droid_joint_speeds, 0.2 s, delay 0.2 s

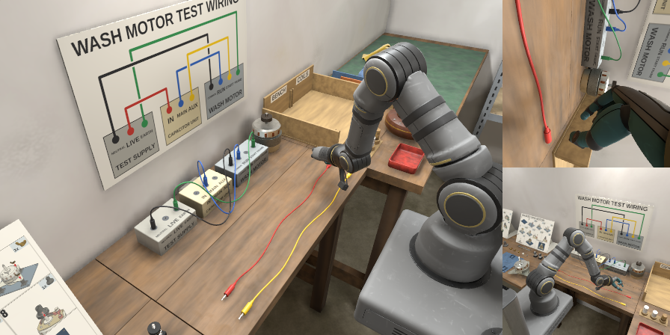R joints 15 46 -18 121 5 -46 -47, 457 -295 70, 12 -76 -64, 99 10 7, 13, tips 13 21 105, 13 57 105, 5 36 62. Torso joints 596. Base. Camera 109 621 742, 46 -66 -60, -83 -56 0

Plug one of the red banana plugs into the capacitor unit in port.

[0.00, 0.00, 0.00, 0.00, 0.00, 0.00, 0.00, 0.84, 0.000, 0.000, 0.000, 0.000, 0.000, 0.000, 0.000, 0.000, 0.000, 0.000, 0.000, 0.000, 0.00]
